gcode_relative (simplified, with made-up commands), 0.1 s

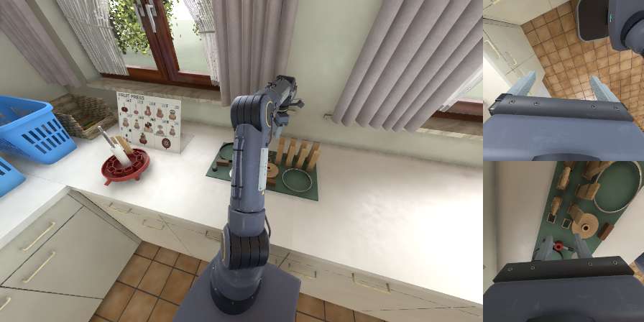R 140 -723 193, 0 0 -100, -61 79 0, 42. L 450 161 384, -1 0 -100, -97 26 1, 110. Base. Head -64 46. Camera 7 -74 663, 30 -62 -72, -90 -44 0

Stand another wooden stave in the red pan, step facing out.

T1 G91 G1 X-15.9 Y-8.9 Z-0.4 A0.1 B0.0 C-11.8 S42.2
